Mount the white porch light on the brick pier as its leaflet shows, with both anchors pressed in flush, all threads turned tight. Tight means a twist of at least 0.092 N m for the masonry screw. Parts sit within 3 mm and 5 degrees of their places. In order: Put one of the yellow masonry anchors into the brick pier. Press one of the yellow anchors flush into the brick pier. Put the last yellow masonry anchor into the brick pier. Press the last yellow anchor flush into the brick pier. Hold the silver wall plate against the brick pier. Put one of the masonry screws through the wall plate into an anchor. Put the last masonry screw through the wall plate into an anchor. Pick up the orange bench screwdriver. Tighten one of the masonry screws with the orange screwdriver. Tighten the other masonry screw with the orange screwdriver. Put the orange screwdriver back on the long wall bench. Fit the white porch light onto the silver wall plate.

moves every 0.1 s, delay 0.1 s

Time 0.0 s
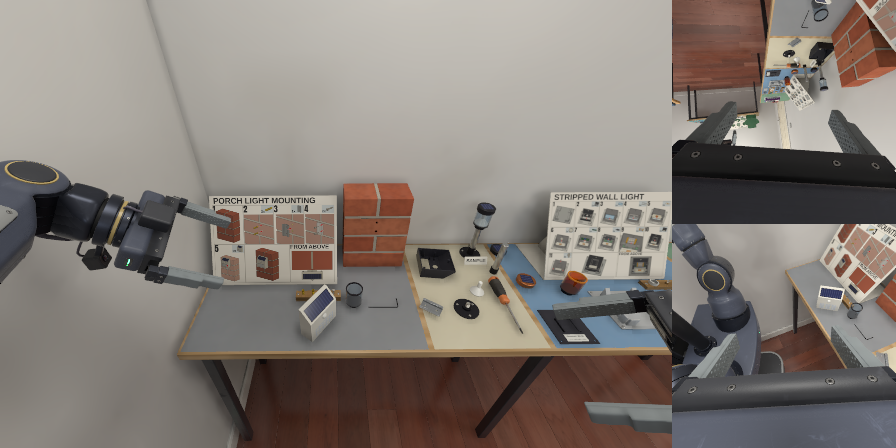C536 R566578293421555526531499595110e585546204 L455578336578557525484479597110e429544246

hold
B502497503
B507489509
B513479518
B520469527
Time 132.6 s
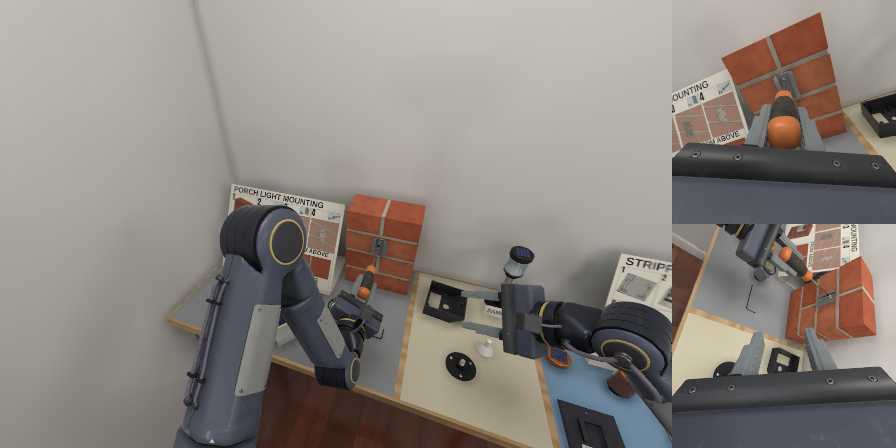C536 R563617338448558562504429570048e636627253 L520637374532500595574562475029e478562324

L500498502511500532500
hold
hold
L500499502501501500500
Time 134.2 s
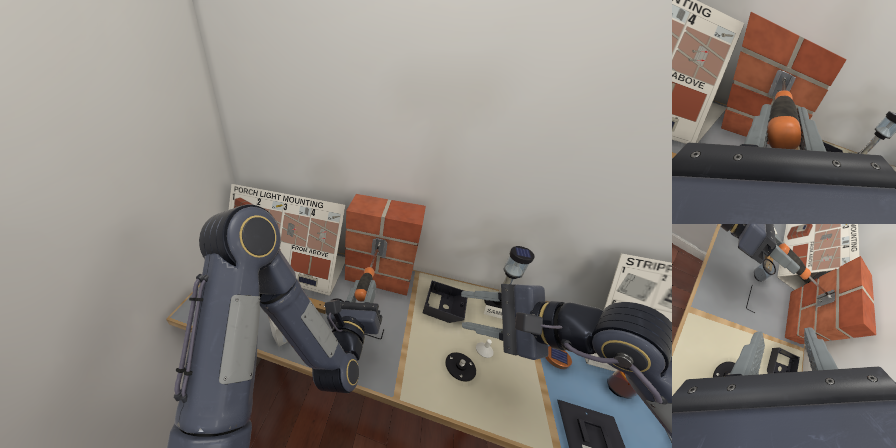C536 R563617338448558562504429570048e636627253 L519637372532501595582449473029e461570333

L499499499483501448500e471524515
L499499499483501448500
L499499499482500447500
L500499499483500449500
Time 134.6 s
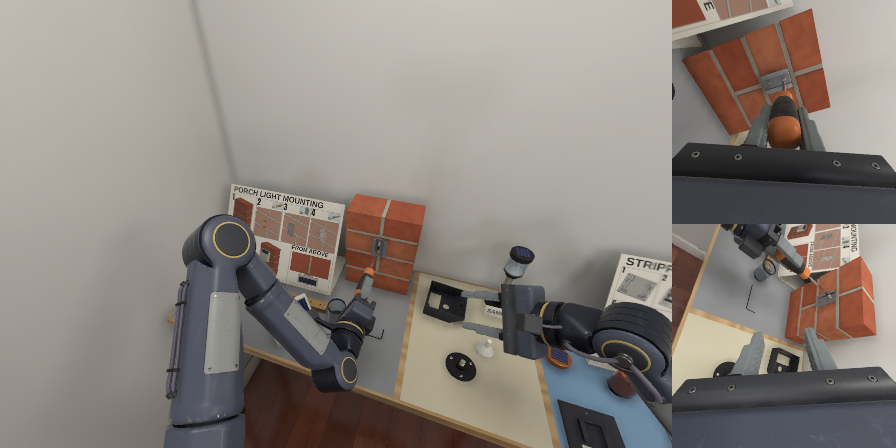C536 R563617338448558562504429570048e636627253 L519637372533501595519402494029e449581339

L500499499483500448500
L499500500482500448500
L499499499483500449500e471544508
L500499499483500447500
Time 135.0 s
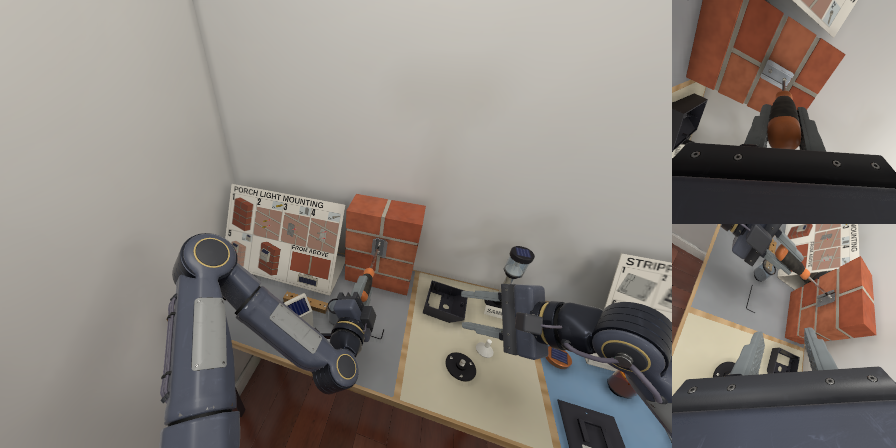C536 R563617338448558562504429570048e636627253 L519637372533501595445419520029e437597343

L499499499482500447500
L499499499483500448500
L500499499483500449500
L500499499483500448500
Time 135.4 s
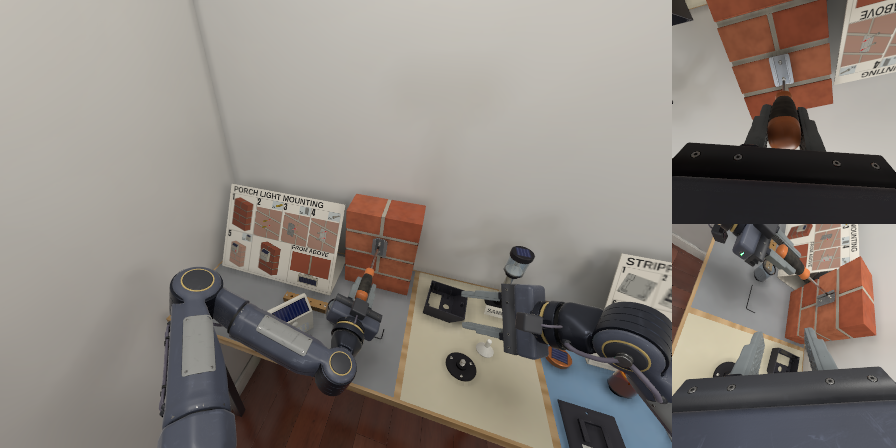C536 R563617338448558562504429570048e636627253 L519637372533501594406490533029e428621343

L499499499483500448500
L500499499484500451500
L500499500488500463500
L500499501492500476500
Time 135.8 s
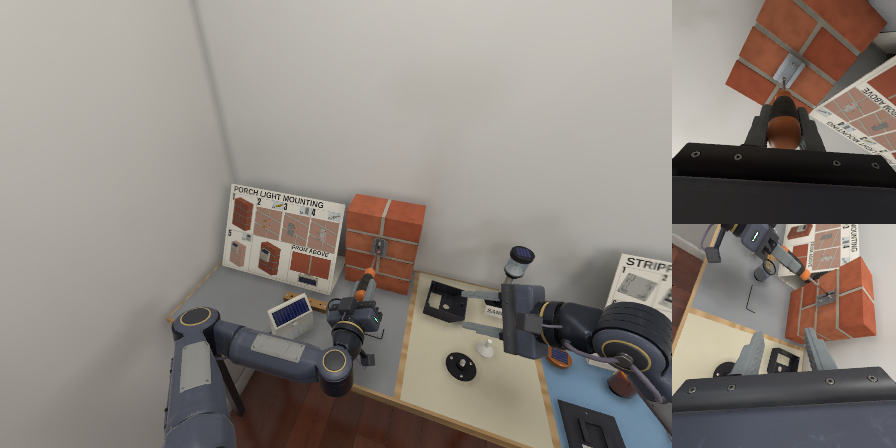C536 R563617338448558562504429570048e636627253 L519637372533500595424560526029e425645337

L500499500497500488500e500510496
L500500499499500496500
hold
hold
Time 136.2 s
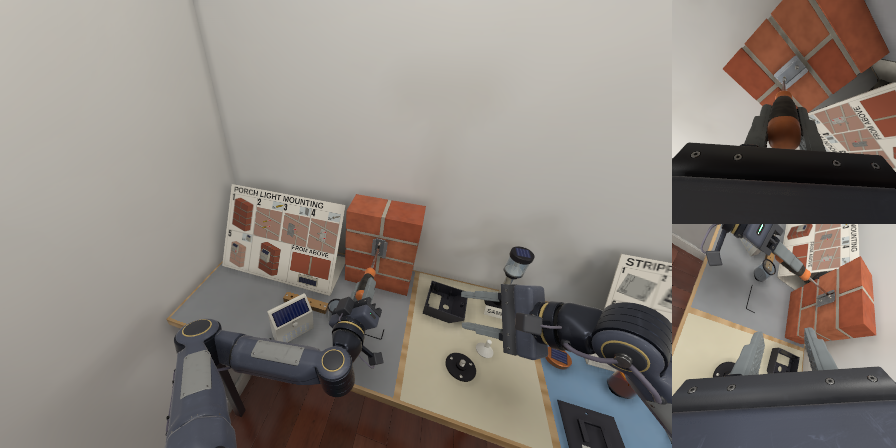C536 R563618338448558562504429570048e636627253 L519637373533500595431568524029e425648336

L499499500
L499499501
L500499503
L501499505500500501500
L501499503502500505500
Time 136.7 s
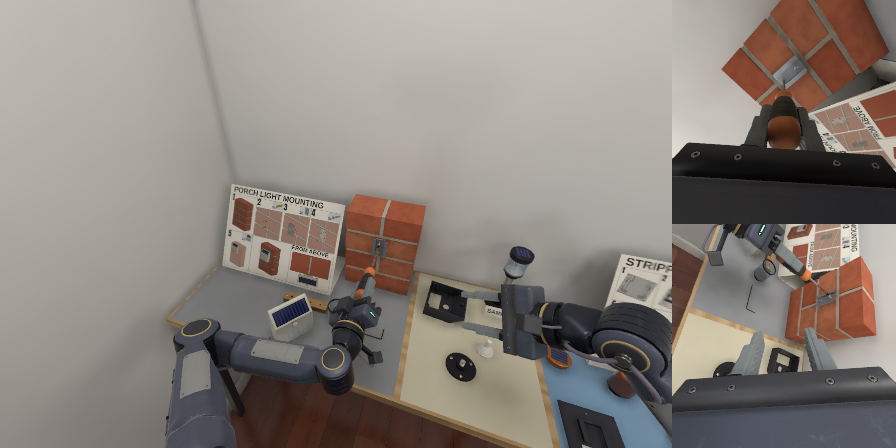C536 R563618338448558562504429570048e636627253 L519637374533500595431568524029e425647336

L500499502504500510500
L500499502505500515500
L501499502507500520500
L501499501512500533500
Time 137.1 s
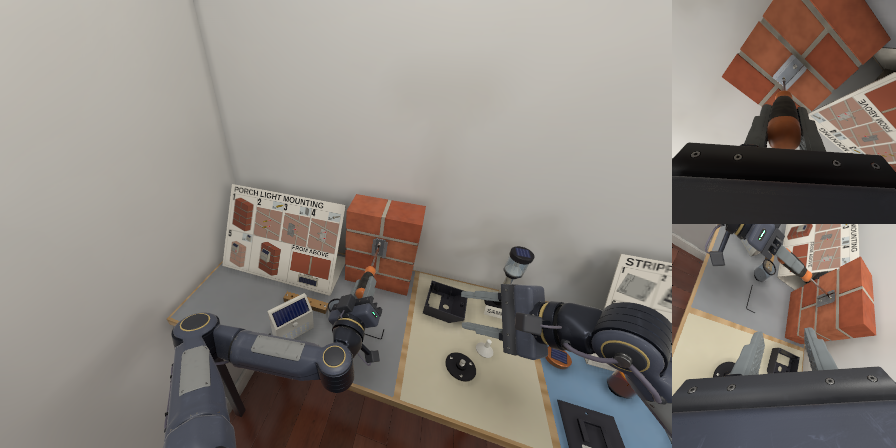C536 R563618338448558562504429570048e636627253 L519637374533501594420553527029e425640339

L501500502516500546500
L500499502518500551500
L500499502519501553500
L500499502519501554500
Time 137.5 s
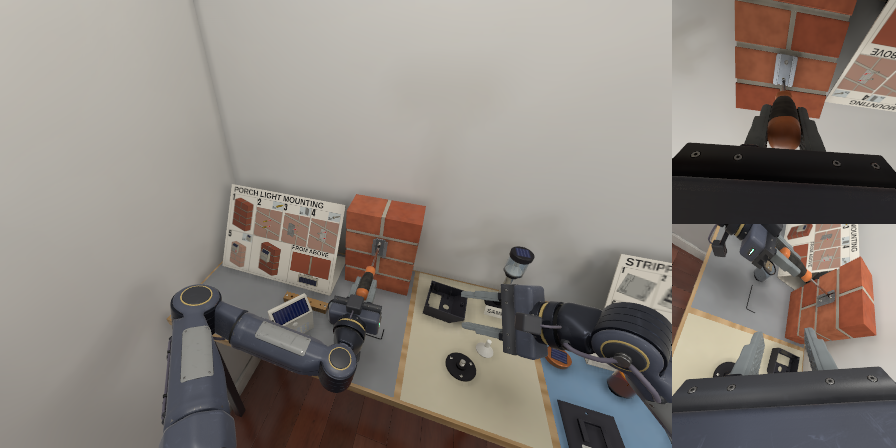C536 R563618338448558562504429570048e636627253 L519637374533500595407485532029e429616343

L500499502518500552500
L500499502518500552500
L500500502519500553500
L500500502519500553500
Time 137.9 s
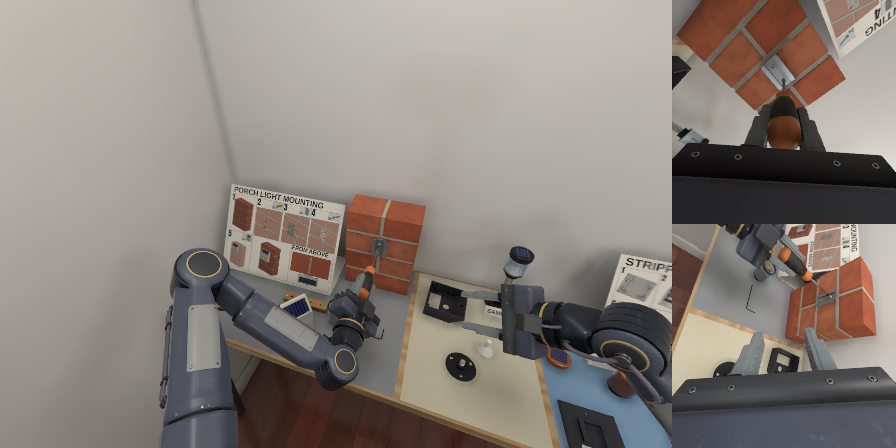C536 R563618338448558562504429570048e636627253 L519637374533500594448417518029e439595343

L500499502518500553500
L500499502518500553500
L500499502518500552500
L500499502518500552500
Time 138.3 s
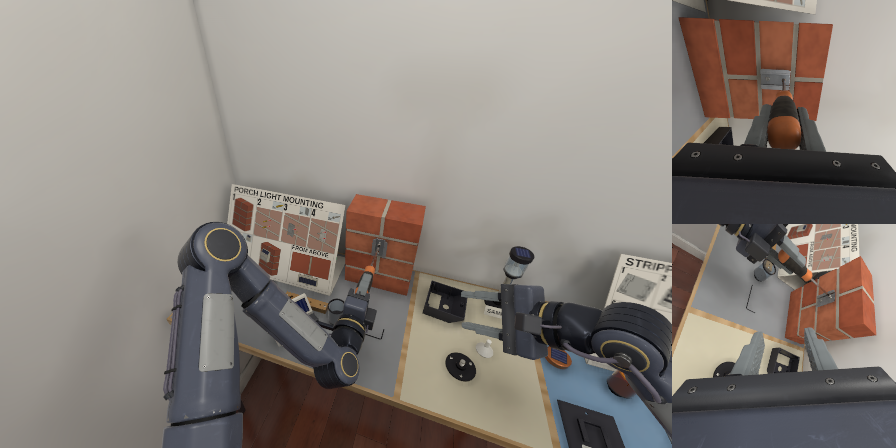C536 R563618338448558562504429570048e636627253 L520637375533500594524403491029e452579338

L500499502518500552500
L500499502519500553500
L499499502519500553500
L499498502518500552500
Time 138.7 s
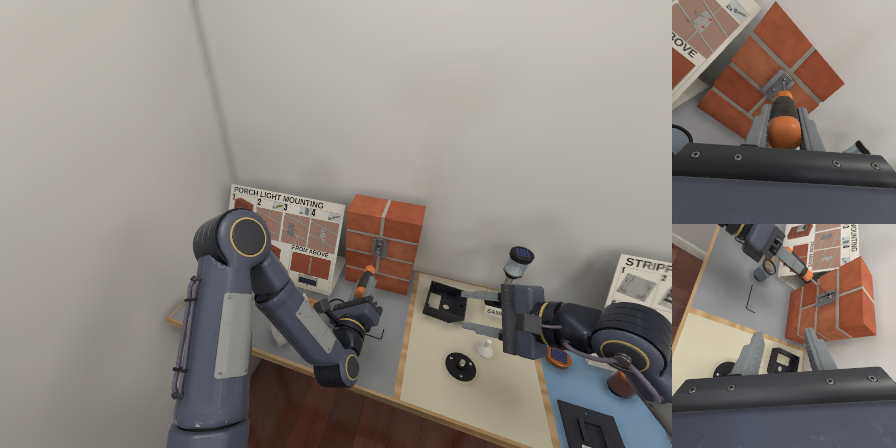C536 R563618338448558562504429570048e636627253 L520637375533500594584454471029e464569332

L500498502519500553500
L500499502519500553500e525488485
L500499502519500553500
L500499502519500552500
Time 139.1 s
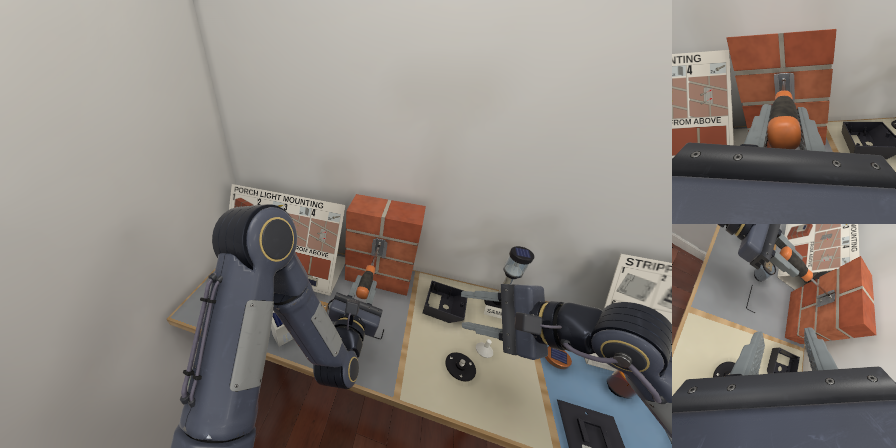C536 R563618338448558562504429570048e636627253 L519637375533500594588535469029e475563325

L500498502518500549500
L500498502511500531500
L500498502504500511500
hold
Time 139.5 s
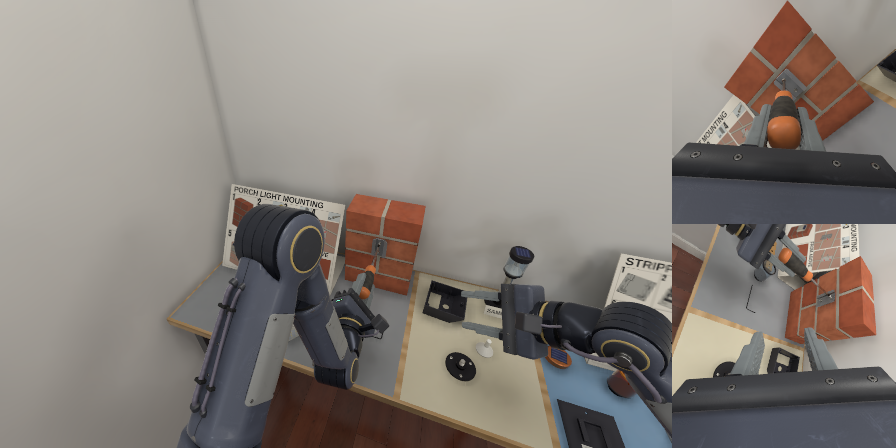C536 R563617338448558562504429570048e636627253 L519637375533501594554582481029e482560320

hold
L498499497499500494500
L497499494496500486500
L497499494490500470500
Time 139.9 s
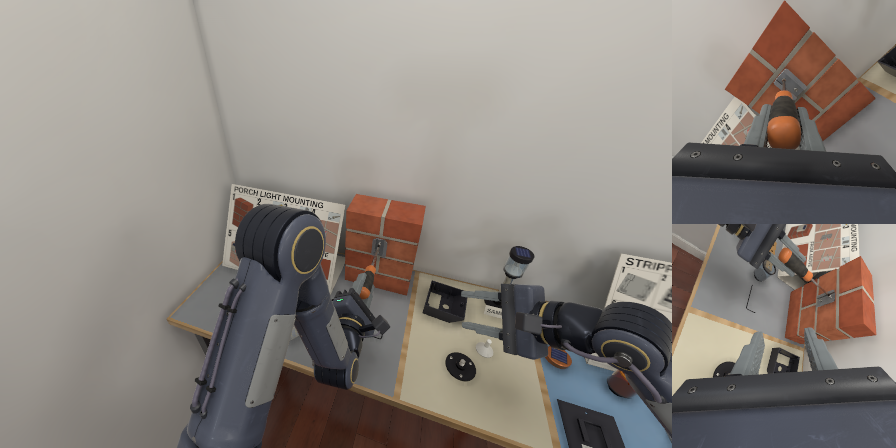C536 R563618338448558562504429570048e636627253 L519637374533500594559578479029e481561321

L498499497485500456500
L498499499483500449500e472511518
L499498499482500447500
L499499499482500447500
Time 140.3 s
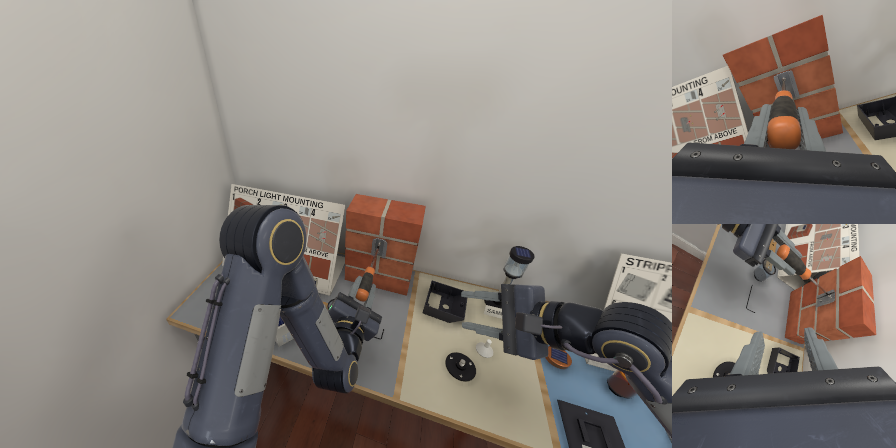C536 R563617338448558562504429570048e636627253 L518637373532500595593521468029e470565328

L499499499482500447500
L499499500483500449500
L499499499483500449500e472521516
L500499499483501448500
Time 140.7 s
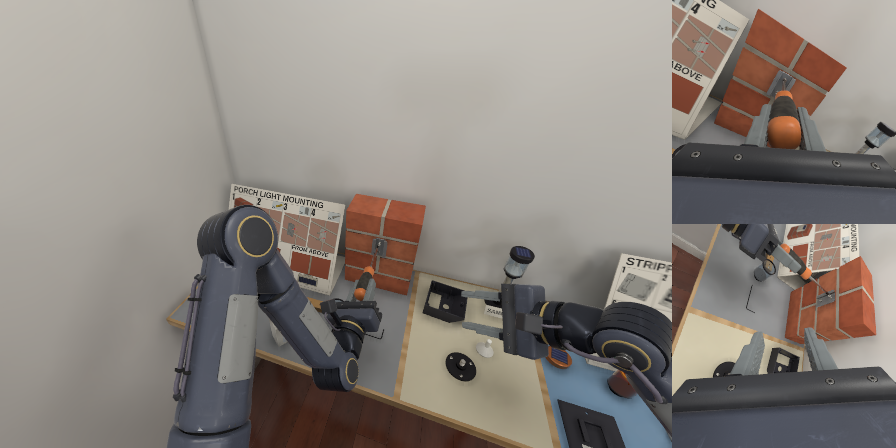C536 R563617338448558562504429570048e636627253 L519637373532500595577441474029e458572334

L499499499482501447500
L499499499483500448500
L499500499482500448500
L500500500483500449500
